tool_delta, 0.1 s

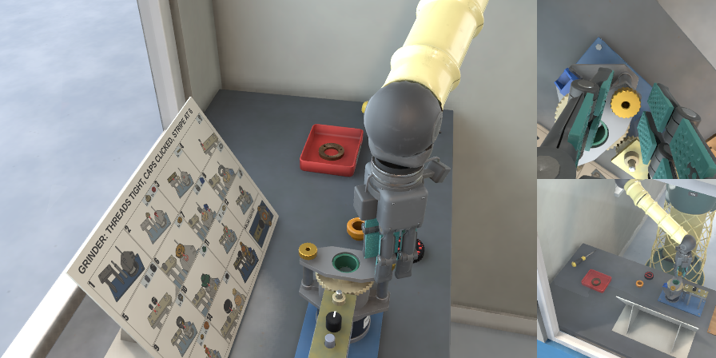R 139 587 543, 1 100 0, 21 0 -98, 37. Base. Camera 760, -3 63 78, 100 5 0

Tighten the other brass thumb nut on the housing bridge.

R500500500500500450500 B500500500
